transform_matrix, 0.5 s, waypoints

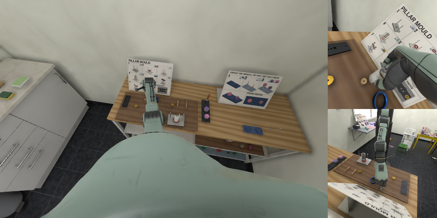R 816 15 97, 0 0 -100, 99 12 0, 34, tips 19 19 148, 20 93 150, 8 52 90, -14 48 80. Camera 97 -13 943, 51 -10 -86, -19 -98 0
matrix: -0.122 0.993 -0.001 0.816 0.993 0.122 0.001 0.015 0.001 -0.001 -1.000 0.097; gripper: 0.034; thumb: 0.019 0.019 0.148; index: 0.020 0.093 0.150; middle: 0.008 0.052 0.090; ring: -0.014 0.048 0.080

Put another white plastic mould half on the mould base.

gripper: 0.024; thumb: 0.019 0.026 0.148; index: 0.020 0.084 0.150; middle: 0.008 0.052 0.089; ring: -0.014 0.048 0.079
